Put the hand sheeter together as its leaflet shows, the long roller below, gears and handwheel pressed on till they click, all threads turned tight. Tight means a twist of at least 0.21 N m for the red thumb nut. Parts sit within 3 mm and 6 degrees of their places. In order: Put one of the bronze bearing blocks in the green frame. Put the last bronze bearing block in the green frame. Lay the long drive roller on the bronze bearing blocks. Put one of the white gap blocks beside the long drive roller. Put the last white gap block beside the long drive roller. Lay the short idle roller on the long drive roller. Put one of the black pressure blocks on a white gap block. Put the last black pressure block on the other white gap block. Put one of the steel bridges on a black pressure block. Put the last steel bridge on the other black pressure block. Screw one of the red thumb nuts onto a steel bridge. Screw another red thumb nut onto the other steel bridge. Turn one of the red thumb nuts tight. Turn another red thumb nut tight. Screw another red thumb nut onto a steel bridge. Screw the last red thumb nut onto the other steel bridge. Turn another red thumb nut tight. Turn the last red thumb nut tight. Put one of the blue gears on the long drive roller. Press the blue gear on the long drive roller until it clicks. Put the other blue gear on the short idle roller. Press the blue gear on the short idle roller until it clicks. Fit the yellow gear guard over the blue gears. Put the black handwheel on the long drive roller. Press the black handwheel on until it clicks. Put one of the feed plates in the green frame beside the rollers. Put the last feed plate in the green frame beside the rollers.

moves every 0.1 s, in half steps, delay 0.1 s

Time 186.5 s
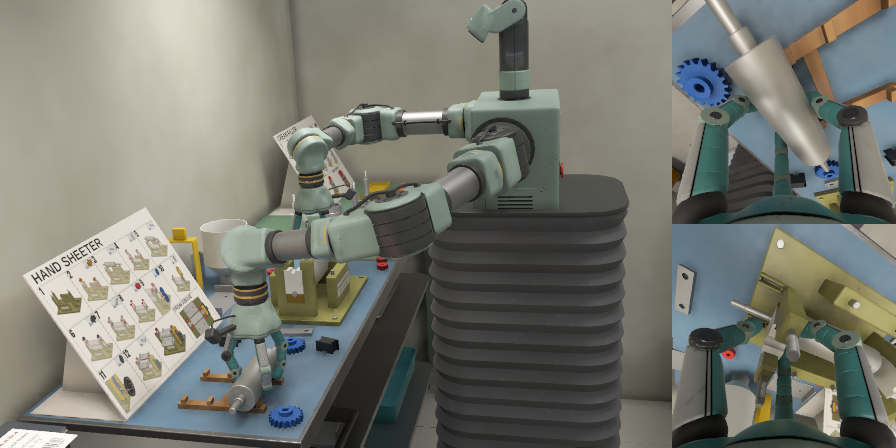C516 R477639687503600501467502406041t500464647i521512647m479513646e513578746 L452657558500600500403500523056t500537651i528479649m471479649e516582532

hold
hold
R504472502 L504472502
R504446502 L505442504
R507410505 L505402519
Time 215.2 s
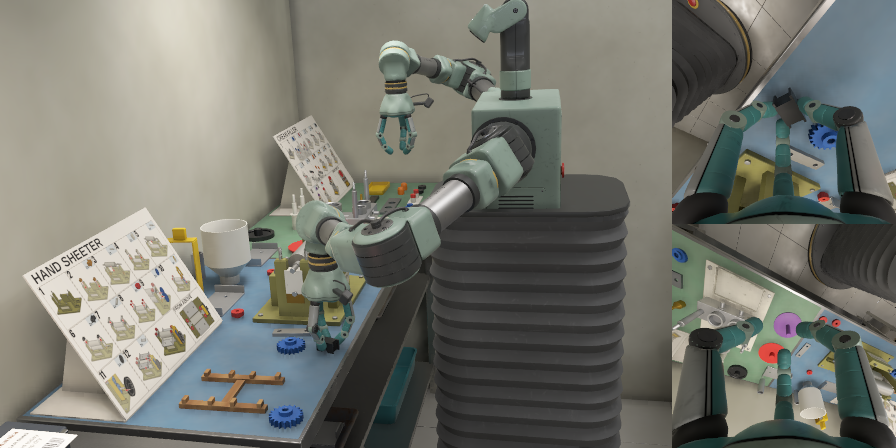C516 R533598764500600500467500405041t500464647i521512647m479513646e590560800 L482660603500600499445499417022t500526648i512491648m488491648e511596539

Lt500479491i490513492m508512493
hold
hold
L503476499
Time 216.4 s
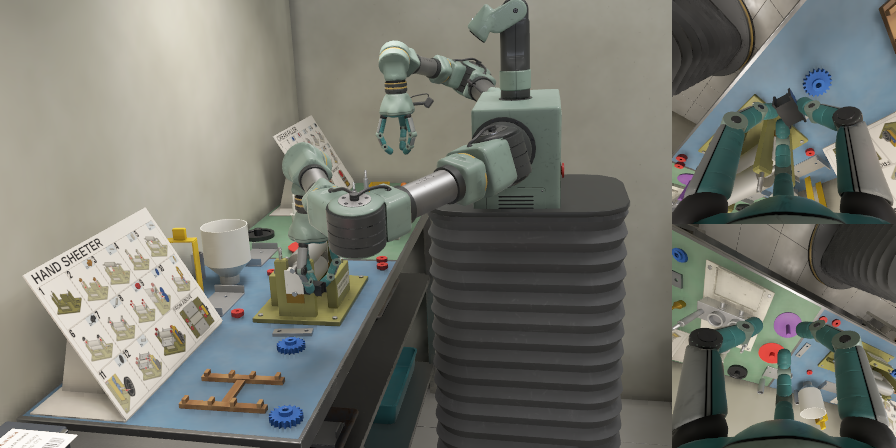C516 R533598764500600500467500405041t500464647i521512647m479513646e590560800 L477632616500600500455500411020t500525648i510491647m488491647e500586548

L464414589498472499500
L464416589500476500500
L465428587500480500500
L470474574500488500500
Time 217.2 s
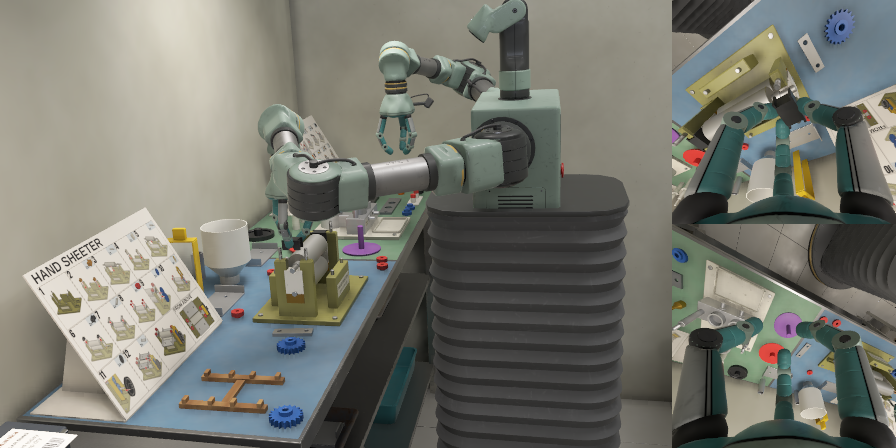C516 R533598765500600499467500405041t500464647i521512647m479513646e590560800 L465620642502600498474499403020t500525648i510491647m488491647e483578577

L503512497
hold
hold
hold
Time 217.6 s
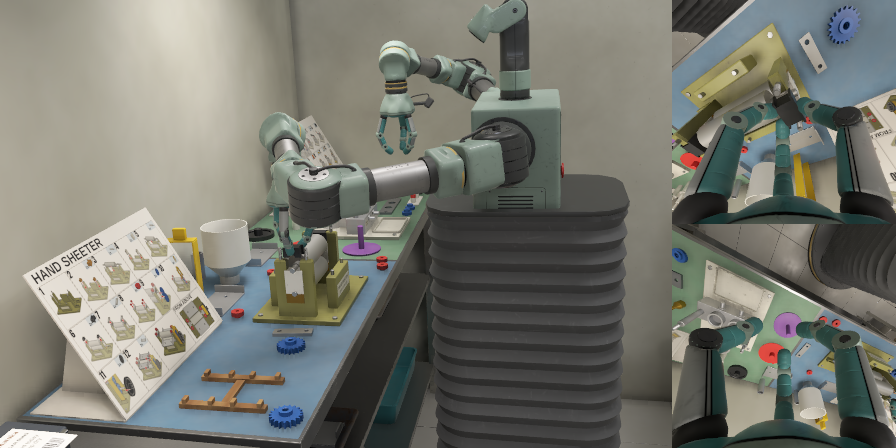C516 R533598764500600500467500405041t500464647i521512647m479513646e590560800 L466623642501600499474499403020t500525648i510491647m488491647e483581577

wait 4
L502498496
hold
L502498496
hold
hold
L503500499
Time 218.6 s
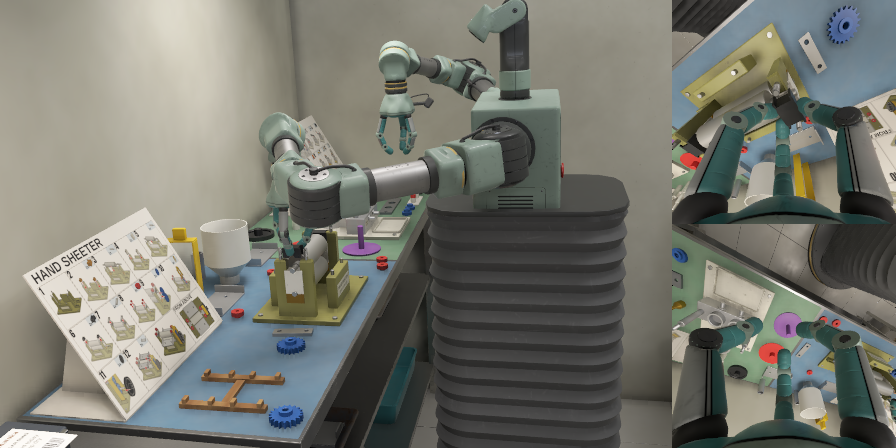C516 R533598764500600500467500405041t500464647i521512647m479513646e590560800 L466623642501600499474499403020t500525648i510491647m488491647e483581577

L503502499496502500500
L502506501
L500506500
L501508498
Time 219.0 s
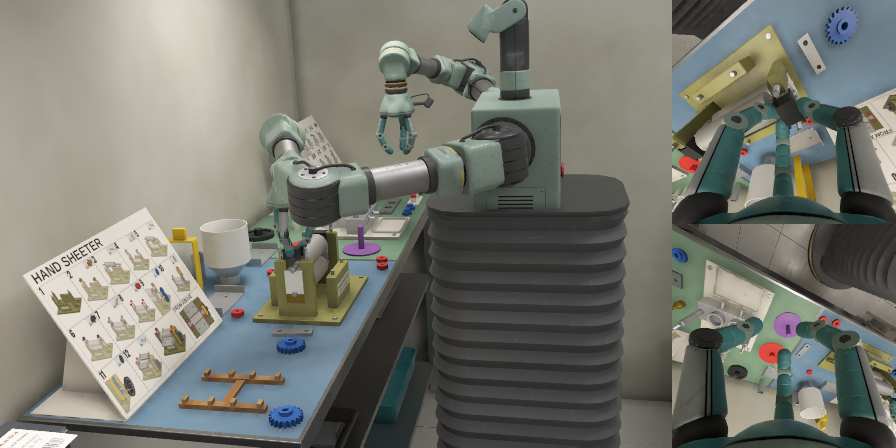C516 R533598764500600500467500405041t500464647i521512647m479513646e590560800 L465624642501600497473497404020t500525648i510491647m488491647e483580578

L502510496
L503510497
L503510497
L503510497
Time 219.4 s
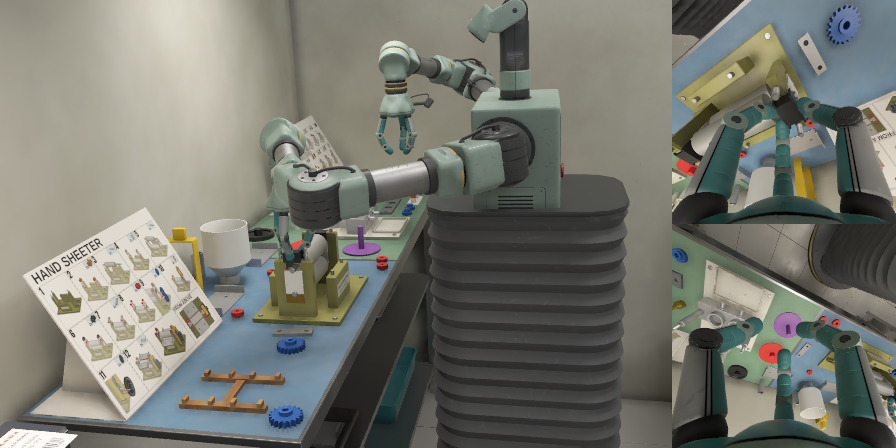C516 R533598764500600500467500405041t500464647i521512647m479513646e590560800 L465626642501600497473497404020t500525648i510491647m488491647e483582578

L501510498
L501510498
L502510496
L502510496
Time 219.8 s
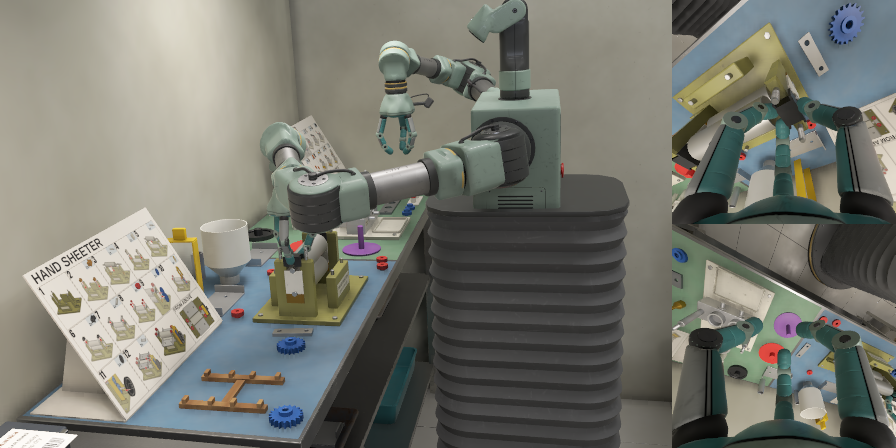C516 R533598764500600500467500405041t500464647i521512647m479513646e590560800 L465628642501600497473497404020t500525648i510491647m488491647e483583578

L502510496
L502510496
L502510496
L502508496
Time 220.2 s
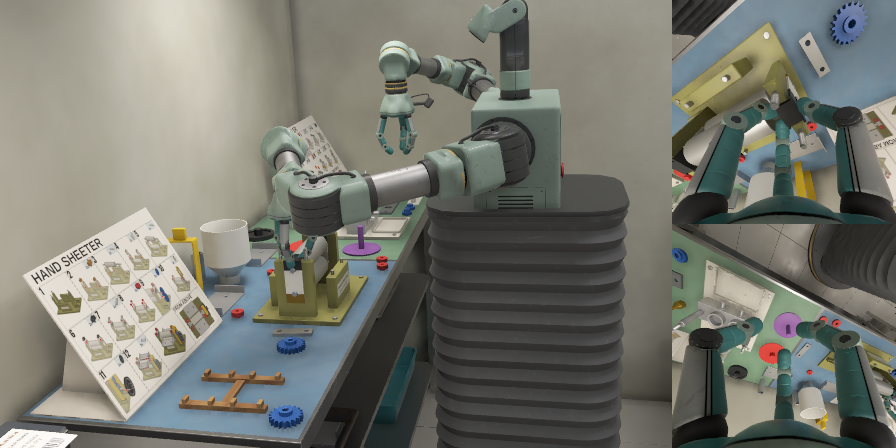C516 R533598764500600500467500405041t500464647i521512647m479513646e590560800 L465630642501600497473497404020t500525648i510491647m488491647e483585577

hold
L501498498
hold
hold
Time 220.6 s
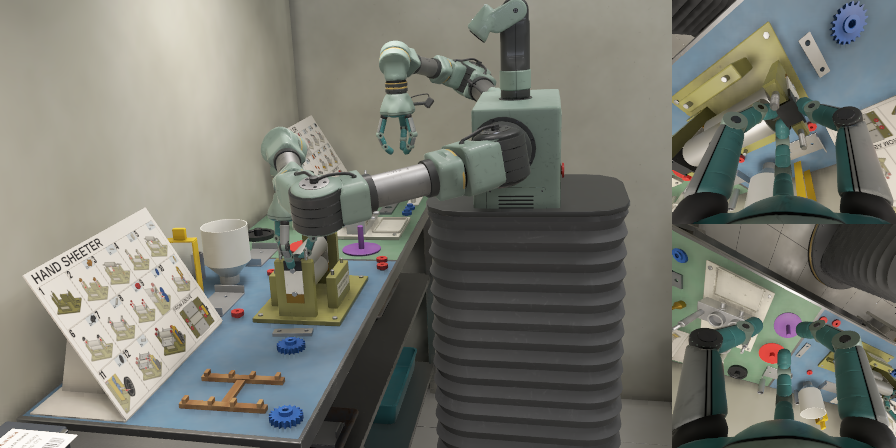C516 R533598764500600500467500405041t500464647i521512647m479513646e590560800 L465630642501600497473497404020t500525648i510491647m488491647e483585577

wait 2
Lt500502500i502499500m498499500
Lt500517499i509495499m492495499
Lt500514498m492495499
Lt500516498i509496499m491496499
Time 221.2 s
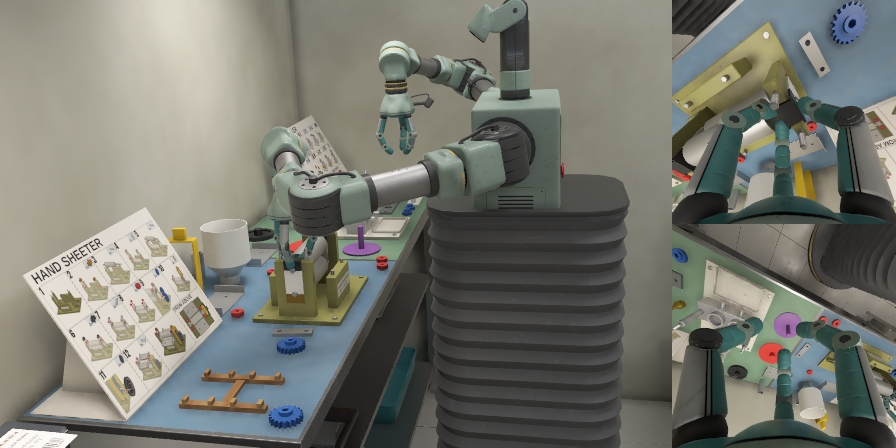C516 R533598764500600500467500405041t500464647i521512647m479513646e590560800 L465630642501600497473497404026t500529648i512489647m486489647e483585578

Lt500505500i510494500m490495499
Lt500499501i510493501m490495500
Lt500495501i507494503m499499501
Li498497503m504502502
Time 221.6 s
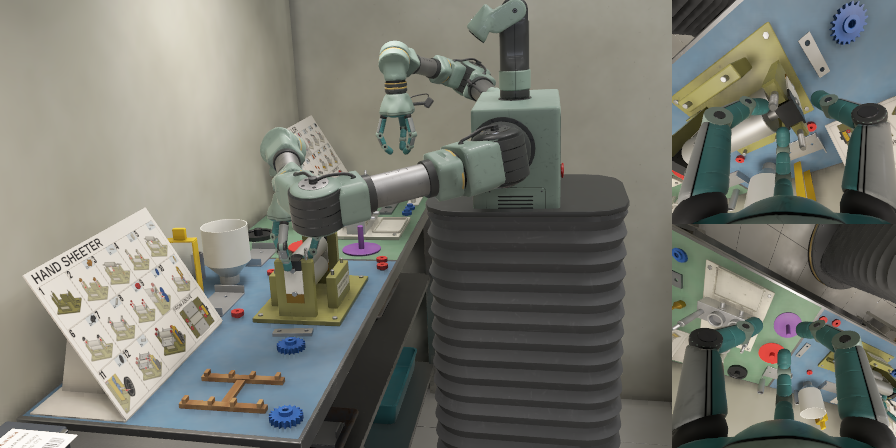C516 R533598764500600500467500405041t500464647i521512647m479513646e590560800 L465631642501600497473497404050t500542647i524485646m475484646e483585577

Li490502502m506503502
Li490502502m507503501
Li487503500m509503500
Lm510502499
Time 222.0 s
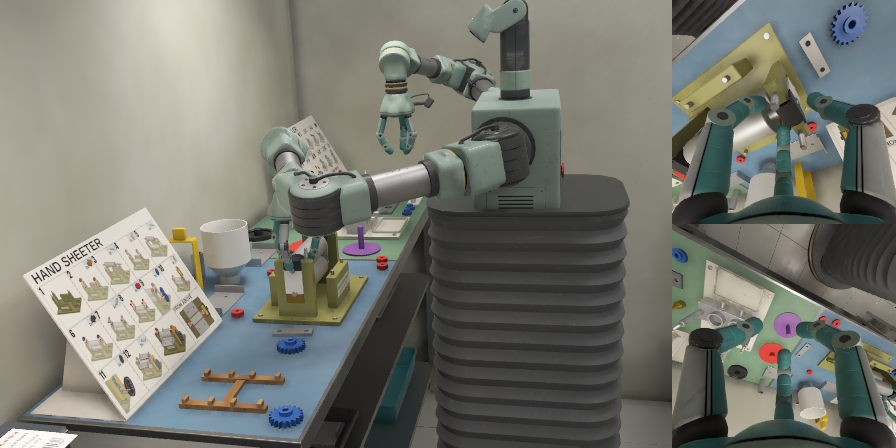C516 R533598764500600500467500405041t500464647i521512647m479513646e590560800 L466630642501600497473497404045t500538647i523484650m478487648e483585577

Li491501499m504500499
Li493500499m498499499
L503494499m492498499
L503478497m489497499
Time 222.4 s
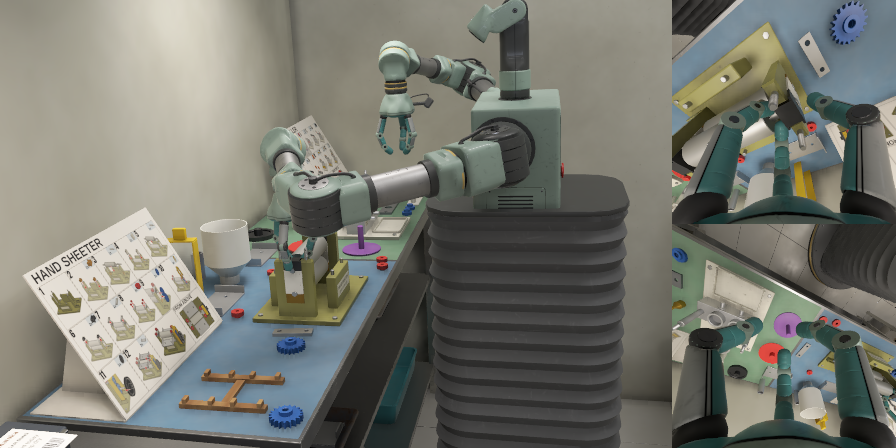C516 R533598764500600500467500405041t500464647i521512647m479513646e590560800 L465630642501600497473497404034t500538647i514488650m485488647e483585577

L502458494m494498500
L503434482m500499501
L502434475t500499500m502501501
L502456479m502502500
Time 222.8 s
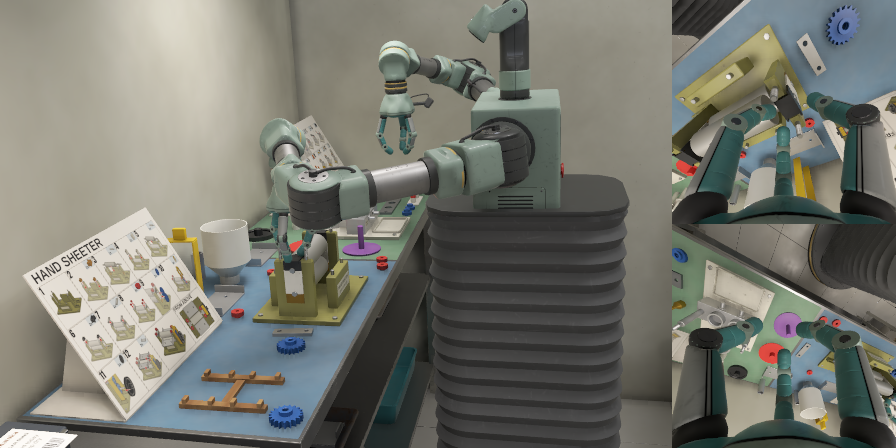C516 R533598764500600500467500405041t500464647i521512647m479513646e590560800 L465624641501600497473497404039t500538647i510487649m477485647e483581577

Lt500498500
hold
hold
L502500475
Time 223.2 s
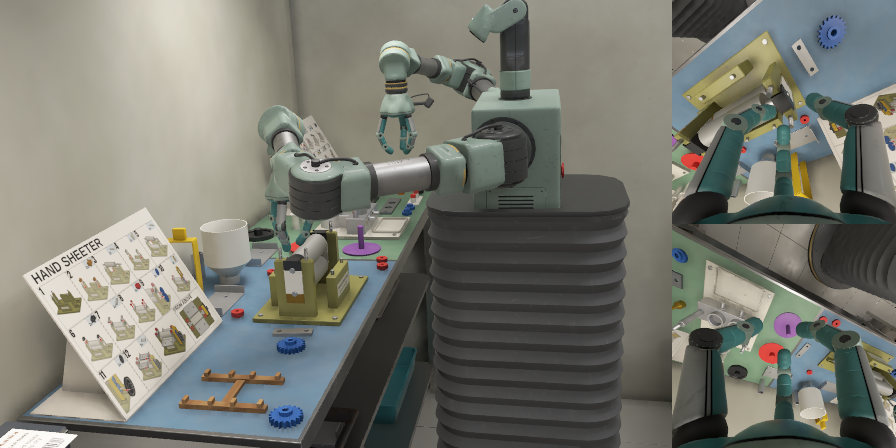C516 R533598764500600500467500405041t500464647i521512647m479513646e590560800 L465619639501600497473497404036t500536647i510487649m479487647e484577575

L503502456
L504514458
L503524477
L501522492
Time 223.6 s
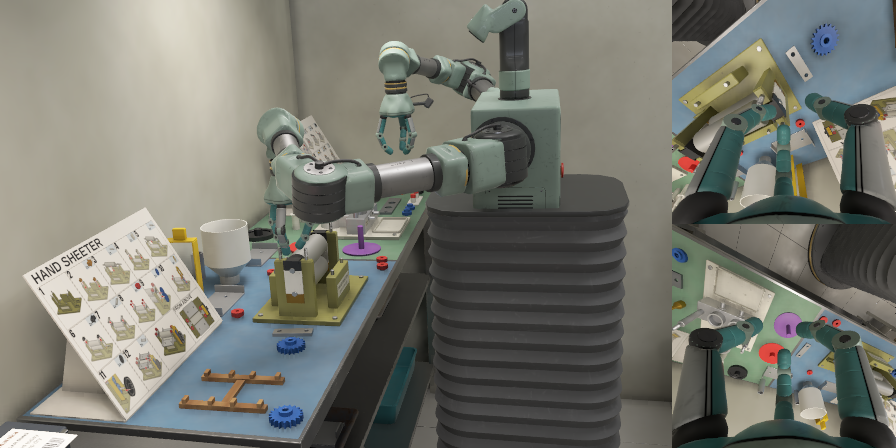C516 R533598764500600500467500405041t500464647i521512647m479513646e590560800 L465620634501600497473497404036t500536647i510487649m479487647e486577570

hold
hold
hold
hold
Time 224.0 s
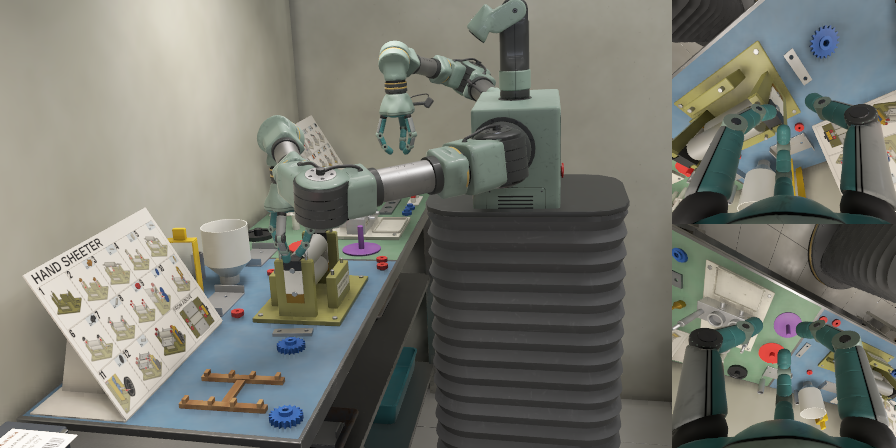C516 R533598764500600500467500405041t500464647i521512647m479513646e590560800 L465623633501600497473497404036t500536647i510487649m479487647e486579569

Lm499500500
Lt500507502i509496503m493496503
Lt500521504i529487505m477487505
Lt500535502i548478501m461478503
Lt500539497i550477495m459476498
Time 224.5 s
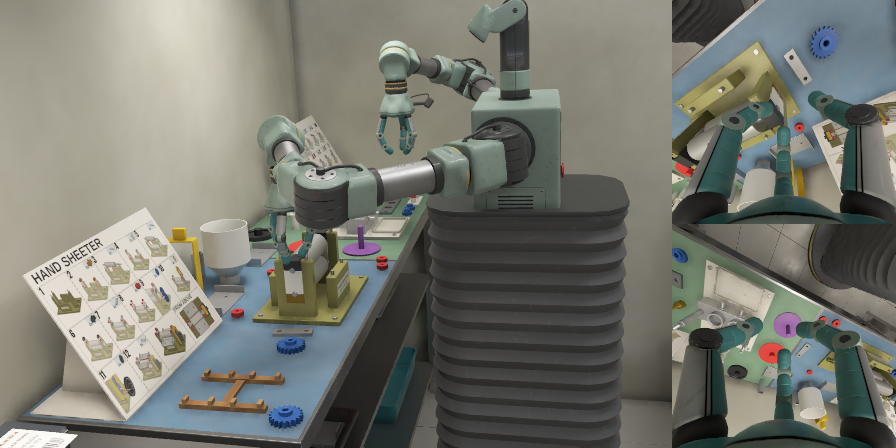C516 R533598764500600500467500405041t500464647i521512647m479513646e590560800 L465623633501600497473497404053t500544650i520483652m472484650e486579569

Lt500525496i536483493m467477495
Lt500512497i519491494
Li507497497
Lt500501499
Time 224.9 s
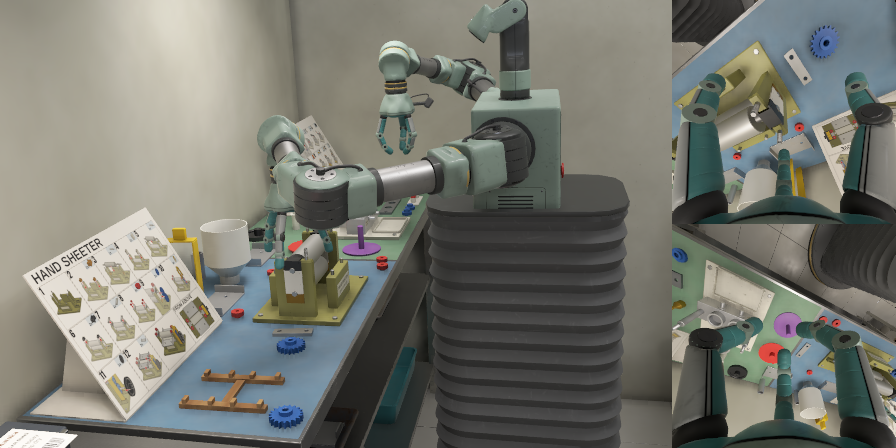C516 R533598764500600500467500405041t500464647i521512647m479513646e590560800 L465623633501600497473497404142t500581647i569460648m432460648e486579569

L503494497500502500500
L502480494500510500500
L502464490500520500500
L502458479500540500500
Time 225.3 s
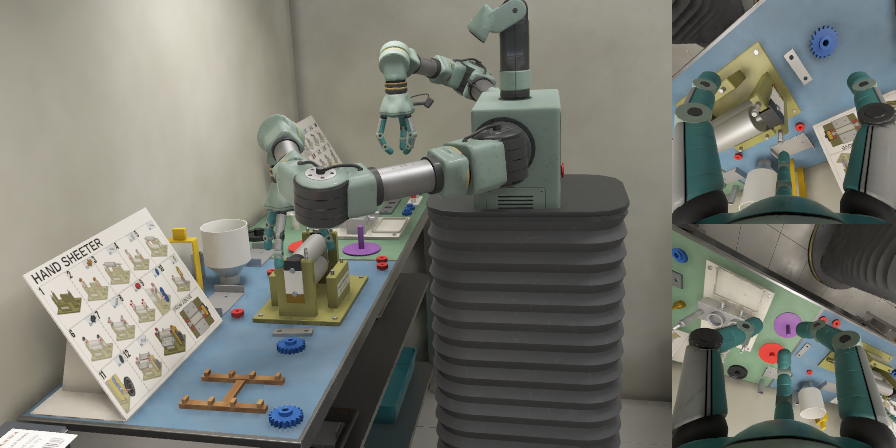C516 R533598764500600500467500405041t500464647i521512647m479513646e590560800 L466622633501600497471497404142t500582647i571459647m430459647e486578569

L503462467503558499500
L505476457503572499500
L504486452501580498500
L504496452501582498500
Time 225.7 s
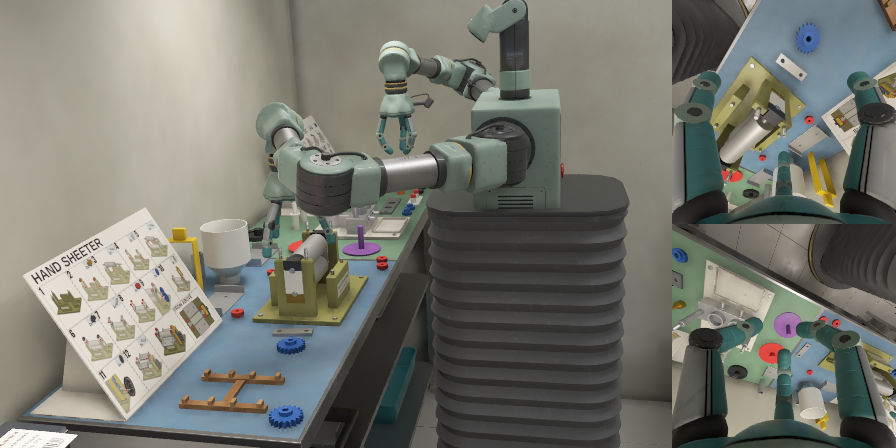C516 R533598764500600500467500405041t500464647i521512647m479513646e590560800 L466616628501600497442498419142t500582646i571459647m430459647e488572564

L503500456501584498500
L502504458501584498500
L503506460501584498500
L504508463501584498500
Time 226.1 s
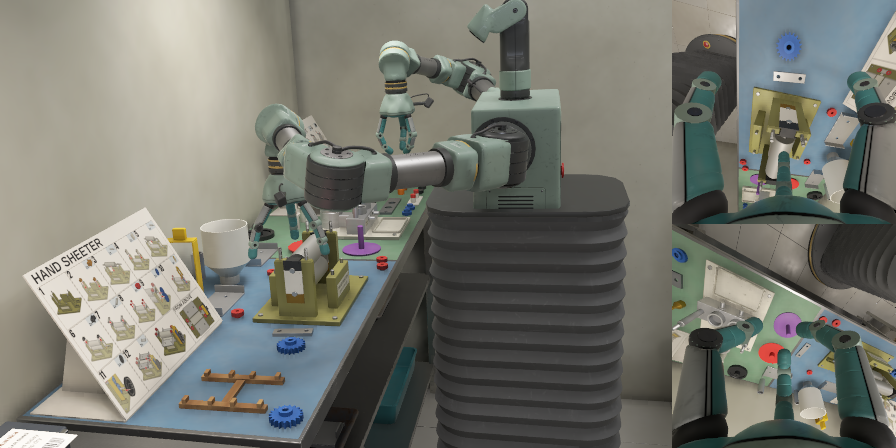C516 R533598764500600500467500405041t500464647i521512647m479513646e590560800 L466616620500600497408499460142t500582646i571459647m430459647e493569557

L504512465501584498500
L503516467501584498500
L502520468503584499500
L504524474503584499500
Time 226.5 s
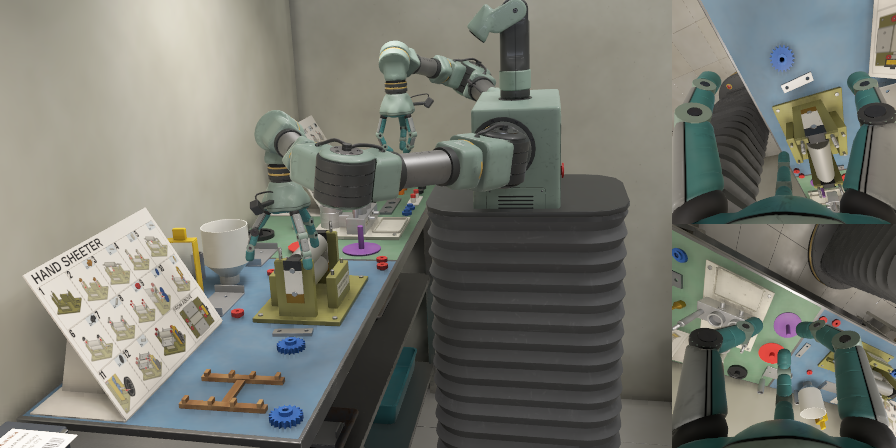C516 R533598764500600500467500405041t500464647i521512647m479513646e590560800 L466618613500600498401501513142t500582646i571459647m430459647e497567551

L503526477503584499500
L504528480500584500500
L503530482500584500500
L502532484500584500500
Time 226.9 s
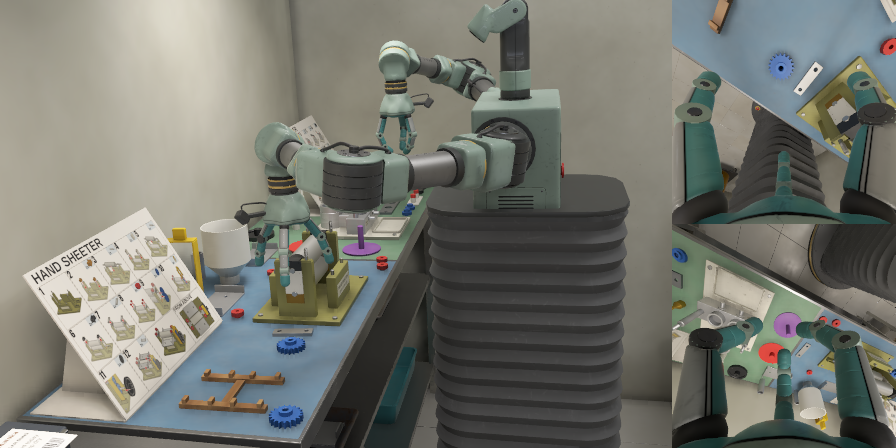C516 R533598764500600500467500405041t500464647i521512647m479513646e590560800 L466624609500600499422501563142t500582646i571459647m430459647e500568547

L502532486502584501500
L503534488502584501500
L504538491500584500500
L503540493500582500500
